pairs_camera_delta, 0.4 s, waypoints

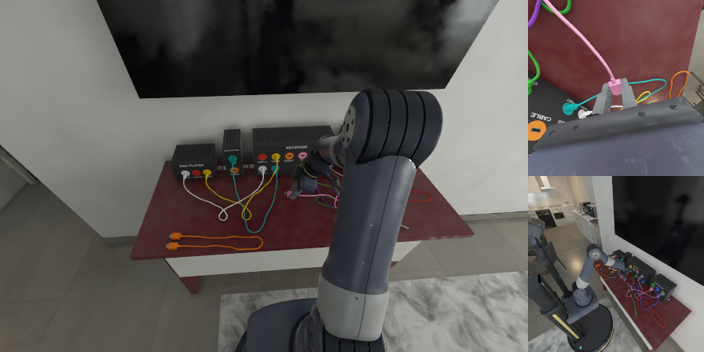R 105 62 774, -37 61 70, -11 72 -69, 20. Base. Head -6 46. Camera 676, 0 -70 -72

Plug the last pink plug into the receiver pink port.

position x=+21 y=-35 z=+12 rotation rx=-0.2 ry=+19.1 rz=+19.8 grip=-20 | base forward=+0 left=+0 turn_left=+0.0
